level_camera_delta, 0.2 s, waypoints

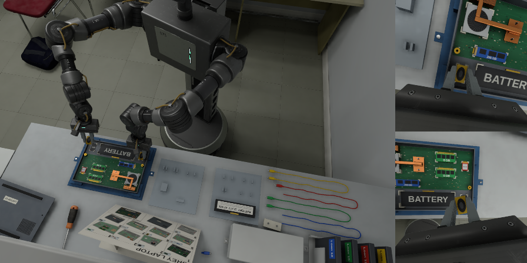R -519 1112 493, -14 94 -32, -98 -17 -5, 23. L -282 1207 448, -6 95 -32, -98 0 19, 23. Base. Camera 1239, 0 90 44, 100 0 0

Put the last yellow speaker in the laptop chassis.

R500500500500500500495 L500503500501500499495 B500500500
